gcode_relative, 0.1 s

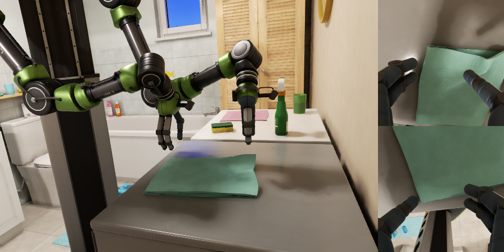R 356 268 944, -2 3 -100, 65 -76 -4, 66, tips 0 -42 145, 12 41 146, -12 41 147. L 494 452 956, 0 -1 -100, 79 -61 1, 66, tips 0 42 145, 12 -41 147, -12 -41 147. Camera 1120 -10 1191, -89 39 -25, 42 90 -9

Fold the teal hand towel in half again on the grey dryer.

T1 G91 G1 X-14.3 Y8.8 Z-2.2 A2.0 B1.4 C3.1 S65.8
T2 G91 G1 X-11.6 Y5.7 Z-3.3 A0.1 B0.0 C-0.9 S64.9
T2 M100 (index) 0.0 1.1 0.0
